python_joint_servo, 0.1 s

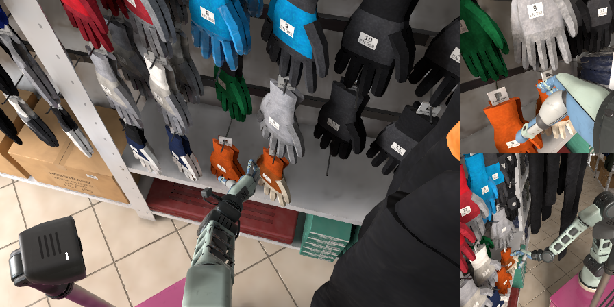R joints -76 1 -16 140 37 -38 36, 573 374 316, 22 81 -54, 97 -12 20, 81, tips 13 -11 103, 18 89 104, 3 90 106, -11 90 102, -23 85 87. Camera 316 -74 1346, 23 43 -87, 86 -50 -2
arm.servo_j([-1.323, 0.025, -0.275, 2.449, 0.641, -0.665, 0.637])
arm.gripper.move(0.081)
arm.move_thumb(0.013, -0.011, 0.103)
arm.move_index(0.018, 0.089, 0.104)
arm.move_middle(0.003, 0.090, 0.106)
arm.move_ring(-0.011, 0.090, 0.102)
arm.move_little(-0.023, 0.085, 0.087)

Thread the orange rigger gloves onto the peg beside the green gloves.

arm.servo_j([-1.303, 0.101, -0.273, 2.448, 0.567, -0.706, 0.732])
arm.move_thumb(0.013, -0.011, 0.104)
arm.move_index(0.018, 0.089, 0.105)
arm.move_middle(0.003, 0.089, 0.105)
arm.move_little(-0.024, 0.088, 0.086)
